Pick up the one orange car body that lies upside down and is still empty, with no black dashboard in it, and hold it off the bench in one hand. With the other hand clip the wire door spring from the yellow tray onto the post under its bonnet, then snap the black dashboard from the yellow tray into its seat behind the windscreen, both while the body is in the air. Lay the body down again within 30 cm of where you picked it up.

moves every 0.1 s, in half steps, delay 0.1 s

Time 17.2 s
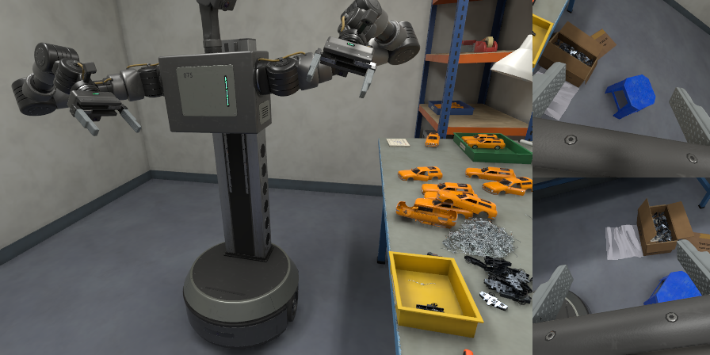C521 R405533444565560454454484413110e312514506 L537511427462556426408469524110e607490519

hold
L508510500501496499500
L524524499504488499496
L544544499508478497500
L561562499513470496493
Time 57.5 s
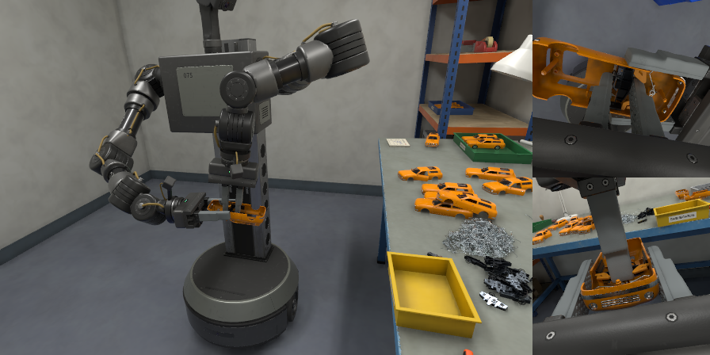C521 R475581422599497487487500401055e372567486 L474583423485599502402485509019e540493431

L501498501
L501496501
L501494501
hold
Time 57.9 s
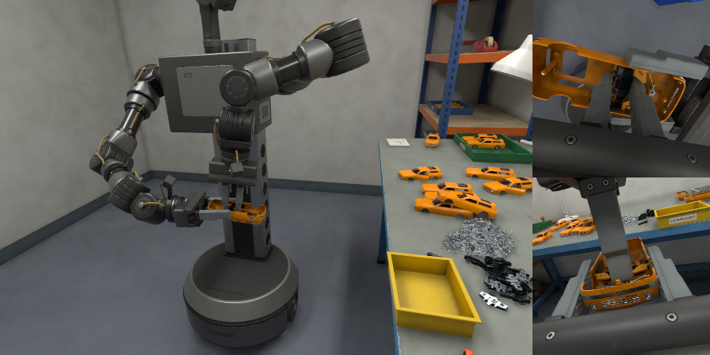C521 R475580422599496487487500401055e372567486 L474583423485599501401485509019e541493431

hold
hold
L500500500
L500502500500500500510
L500502500500500500506
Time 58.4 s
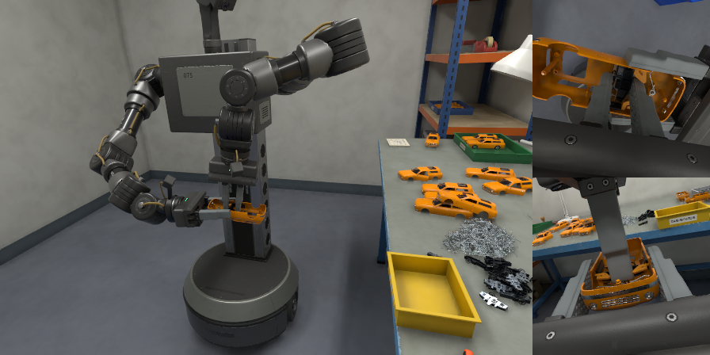C521 R475580422599496487487500401055e372567486 L474583423485599502401485509019e541492431

hold
hold
L499498501
L501488501
L503474500500500500513
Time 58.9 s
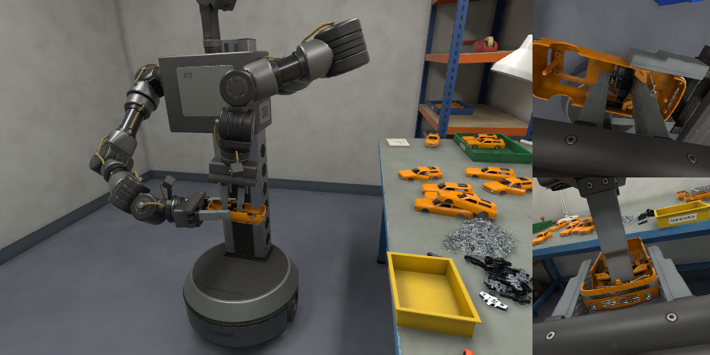C521 R475580422599496487487500401055e372567486 L474583423486599502401485509025e540493431

L507452499500498500500e508464511
L508440497499494499520
R503500500500504500500 L510456493494482494500
R503502497500510500500 L511484489490472490506
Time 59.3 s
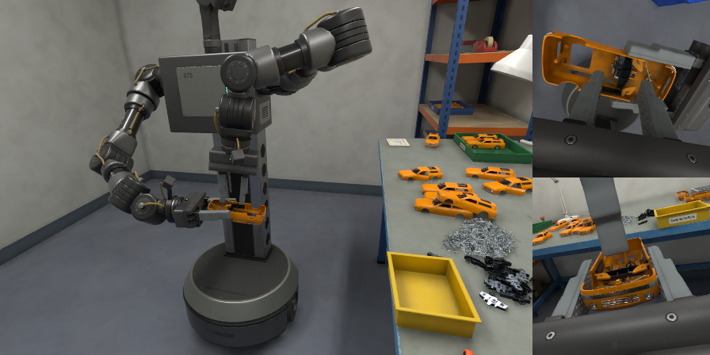C521 R475580422599496487487500401055e372567486 L475576423485599501401485508037e542486433

R506504494500518500500 L511504486487468490500
R506506492500524500500 L511506486487468490505
R507506493500526500500 L511506489487466487500
R504504493500526500500 L511504489487468487504e462480496
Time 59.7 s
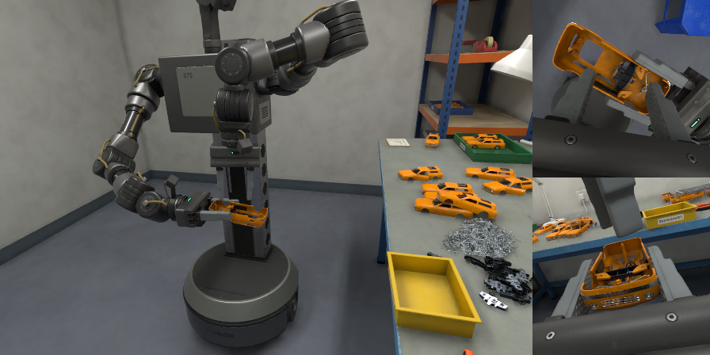C521 R476581421597497476475500403055e372572490 L478573420493599491401492486055e539484433

R504504493501526499500 L510506487487468490500e460478497
R506506492501526499500 L510506487487468490505e459478498
R507506493499526499500 L511506489487466490500e456480498
R507506493499526499500 L513504487486466489505e453482498
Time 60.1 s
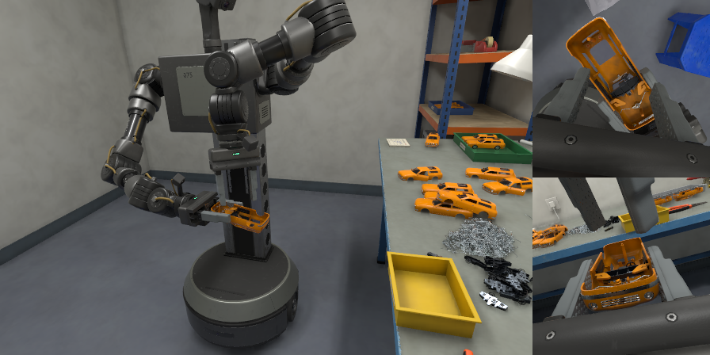C521 R477582419591497458458501409055e373579497 L480574417504598482407498464064e531480432

R504504493500526500500 L511504489487468487500e452486497
R504504493500526500500 L513506490489468489504e446486500
R503504494500522500500 L513504490487468490500e448488501
R503504497500514500500 L511504489487468490503e448490501
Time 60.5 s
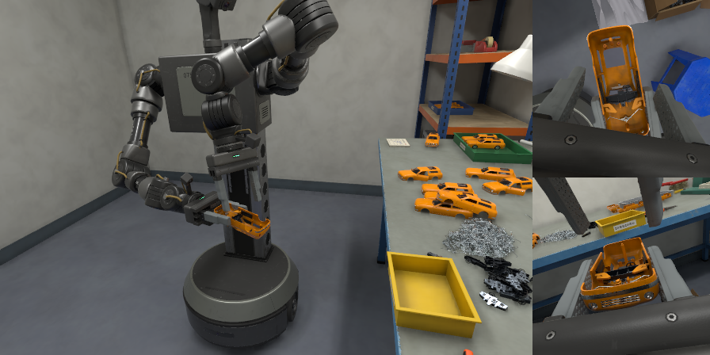C521 R479583418581497442442500419055e378585503 L483575415518595476418500443073e521477432

R501502499500508500500 L510512490489468489500e448502498
L511522492489470489500e452516494
L509542494493480493500e462534490
L503556497497490497496
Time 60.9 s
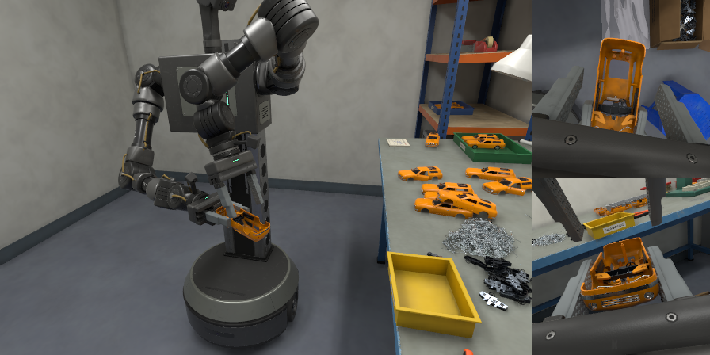C521 R479584417577497436436500423055e380588506 L485578413530591473433500426076e511478432

L501552499499498499500
L501538501
L500520503
hold
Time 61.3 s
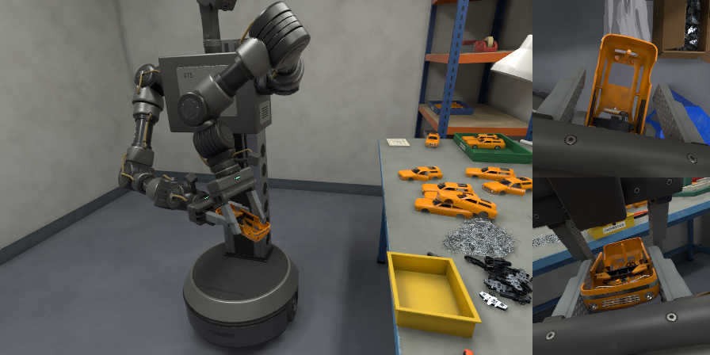C521 R479584417577497436436500423055e380587506 L486588412533590473437500423072e507485429

hold
L500500500500500500460
L500500500500500500460
L500500500500500500460
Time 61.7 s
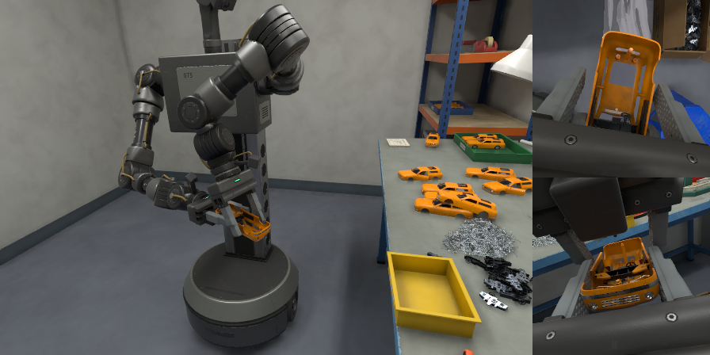C521 R479584417577497436436500423055e380587506 L486589412533590473436500423069e507486429

L500498500500500500460
L500498500500500500490
L500500500500500500490
L500500500500500500490
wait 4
R500500500500500500521
hold
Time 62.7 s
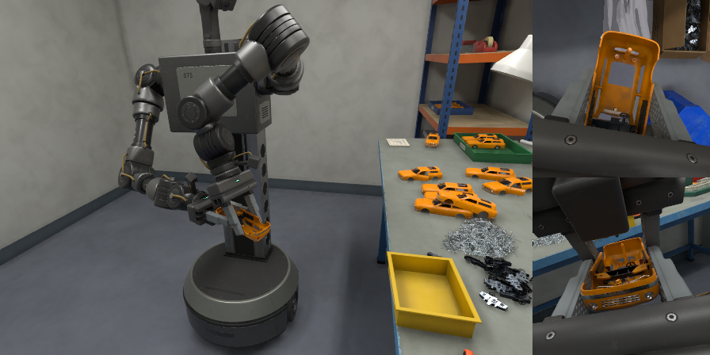C521 R479584417577497436436500423055e380587506 L486589412533590473436500423055e507486429

hold
hold
hold
hold
